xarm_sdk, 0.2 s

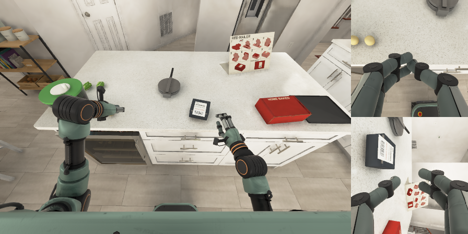R 487 -205 201, 96 18 -20, 20 4 98, 27, tips 0 -23 146, 12 22 147, -12 22 147. L 517 265 246, 66 -5 -75, -7 -100 1, 0, tips 0 5 144, 12 -3 146, -12 -4 146. Base. Head 0 52. Camera 127 3 687, 62 0 -79, 0 -100 0
right.set_servo_cartesian([487.4, -204.7, 201.0, 101.6, 0.0, 100.8])
right.set_gripper_position(183)
right.move_thumb(0.0, -22.5, 145.7)
right.move_index(11.5, 21.6, 146.7)
right.move_middle(-11.5, 21.8, 146.7)
left.set_servo_cartesian([517.2, 265.3, 245.8, 179.3, -41.7, -3.3])
left.set_gripper_position(0)
left.move_thumb(0.0, 4.5, 144.3)
left.move_index(11.5, -3.4, 146.2)
left.move_middle(-11.5, -4.1, 145.9)
base.move(0.0, 0.0, 0.0)
head.move(-0.1, 51.9)

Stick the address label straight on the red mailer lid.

right.set_servo_cartesian([487.5, -205.7, 200.7, 101.6, -0.1, 100.8])
right.set_gripper_position(182)
right.move_thumb(0.0, -22.8, 145.7)
right.move_index(11.5, 21.3, 147.2)
right.move_middle(-11.5, 21.4, 147.2)
left.set_servo_cartesian([517.4, 264.1, 246.1, 179.5, -41.8, -3.4])
left.move_thumb(0.0, 3.7, 143.4)
left.move_index(11.5, -2.4, 146.1)
left.move_middle(-11.5, -3.8, 145.4)
base.move(-3.8, 32.8, -0.4)
